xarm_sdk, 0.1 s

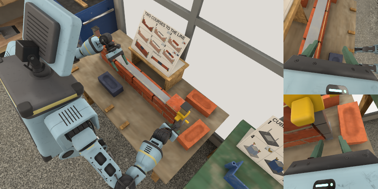R 489 -490 137, 71 0 -71, 0 -100 0, 50. L 498 49 275, 0 -69 -72, -100 0 0, 80. Base. Camera 75 -637 1191, 35 39 -85, 74 -67 0
right.set_servo_cartesian([488.7, -490.3, 136.6, -179.7, -45.0, -0.2])
right.set_gripper_position(385)
left.set_servo_cartesian([498.3, 48.8, 274.5, -179.7, -43.8, -90.4])
left.set_gripper_position(621)
base.move(0.0, 0.0, 0.0)

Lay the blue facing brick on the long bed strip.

right.set_servo_cartesian([488.9, -490.2, 136.5, -179.7, -45.0, -0.2])
left.set_servo_cartesian([458.8, 78.1, 255.9, -180.1, -43.6, -90.5])
left.set_gripper_position(701)
base.move(0.0, -0.2, 0.0)
